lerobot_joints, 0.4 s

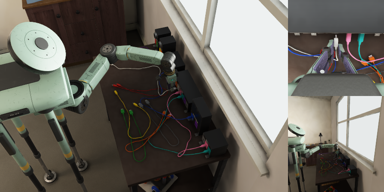R joints -49 98 82 91 87 92 139, 800 22 65, 13 -1 -99, -4 -100 0, 11. Torso joints 542. Base. Camera 276 -1103 1483, 19 61 -77, 95 -33 -3
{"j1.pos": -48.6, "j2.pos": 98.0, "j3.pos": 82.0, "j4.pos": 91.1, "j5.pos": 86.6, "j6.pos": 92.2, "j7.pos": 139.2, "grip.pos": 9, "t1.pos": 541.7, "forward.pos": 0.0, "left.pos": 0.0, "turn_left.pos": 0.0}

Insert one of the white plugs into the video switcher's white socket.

{"j1.pos": -46.8, "j2.pos": 97.9, "j3.pos": 82.5, "j4.pos": 87.8, "j5.pos": 87.3, "j6.pos": 91.5, "j7.pos": 140.8, "grip.pos": 0, "t1.pos": 541.7, "forward.pos": -0.2, "left.pos": 0.0, "turn_left.pos": 0.0}
